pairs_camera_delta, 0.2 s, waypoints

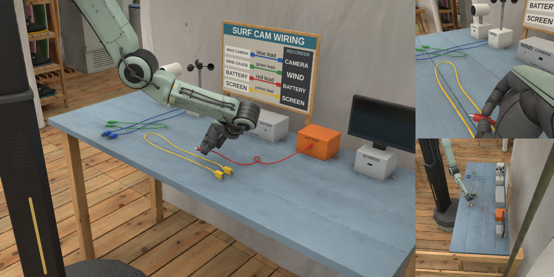R -19 40 1442, -56 73 39, 8 -42 90, 0, tips 22 42 129, 24 67 132, 8 54 76, -14 52 67. Base. Camera 1491, 0 -91 -42

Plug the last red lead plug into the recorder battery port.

position x=+18 y=-9 z=+7 rotation rx=+0.6 ry=+11.1 rz=+7.0 thumb thumb_x=+1 thumb_y=+10 thumb_z=-4 index index_x=+2 index_y=-9 index_z=-5 middle middle_x=+0 middle_y=-1 middle_z=+1 ring ring_x=+0 ring_y=+0 ring_z=+0 | base forward=+0 left=+0 turn_left=+0.0
